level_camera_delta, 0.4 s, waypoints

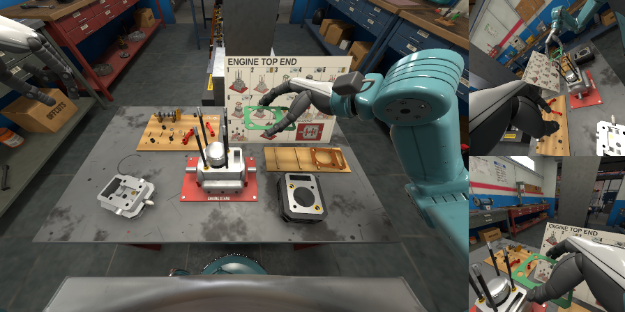R 81 246 284, -64 77 0, -9 -7 99, 81, tips 18 4 126, 21 100 126, 4 100 125. L -315 167 251, 0 100 0, -87 0 -50, 11, tips 15 -28 125, 15 -65 126, 6 -43 74. Base. Head 0 55. Camera 495, 0 82 57, 100 0 0

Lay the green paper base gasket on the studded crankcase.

R440445480500500500485t500507501i500500500m500494500 L500500500500500500501t500500500i500500500m500500500 E499500
